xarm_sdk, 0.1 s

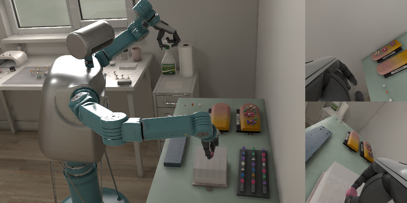R 581 -453 97, 3 4 -100, 57 82 5, 8, tips 15 30 124, 15 61 126, 7 45 62. L 515 83 336, 0 0 -100, -100 0 0, 7, tips 18 -31 106, 18 -63 108, 7 -43 74. Base. Camera 338 -1524 879, 4 89 -45, 99 -9 -9
right.set_servo_cartesian([581.4, -453.4, 96.8, 177.0, -0.1, 145.5])
right.set_gripper_position(74)
right.move_thumb(15.4, 29.8, 124.2)
right.move_index(15.5, 61.1, 125.5)
right.move_middle(6.8, 45.1, 62.2)
left.set_servo_cartesian([515.0, 83.2, 335.9, -179.9, -0.1, -90.2])
left.set_gripper_position(66)
left.move_thumb(17.5, -30.6, 106.3)
left.move_index(17.9, -62.9, 107.9)
left.move_middle(6.6, -43.2, 73.6)
base.move(0.0, 0.0, 0.0)

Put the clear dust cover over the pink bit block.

right.set_servo_cartesian([581.0, -453.3, 92.8, 177.0, -0.1, 145.5])
right.set_gripper_position(0)
right.move_thumb(16.9, 43.7, 120.2)
right.move_index(17.3, 48.8, 121.7)
right.move_middle(6.7, 45.1, 62.1)
left.set_servo_cartesian([514.8, 83.3, 336.0, -179.9, -0.1, -90.2])
left.move_thumb(17.4, -30.4, 106.5)
left.move_index(18.5, -63.0, 107.9)
left.move_middle(6.6, -43.2, 73.4)
base.move(0.1, -0.3, 0.0)
